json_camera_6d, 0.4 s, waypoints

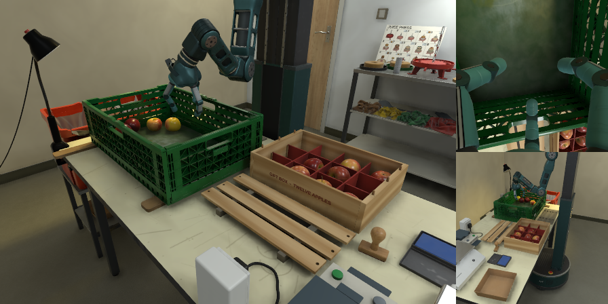R -130 -152 964, 1 73 68, 99 -13 11, 77, tips 0 -47 152, 40 23 152, -40 23 152. Base. Camera 532, 0 -89 -45
{"arm": {"position": [-0.130, -0.152, 0.964], "rotation": [-0.168, -0.667, 0.725, 0.986, -0.125, 0.114], "gripper": 0.077, "thumb": [0.000, -0.047, 0.152], "index": [0.040, 0.023, 0.152], "middle": [-0.040, 0.023, 0.152]}, "base": [0.000, 0.000, 0.000]}

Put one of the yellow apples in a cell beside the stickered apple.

{"arm": {"position": [-0.198, -0.170, 1.061], "rotation": [0.253, -0.694, 0.674, 0.967, 0.158, -0.200], "gripper": 0.077, "thumb": [0.000, -0.047, 0.152], "index": [0.041, 0.024, 0.152], "middle": [-0.040, 0.023, 0.152]}, "base": [0.000, 0.000, 0.000]}
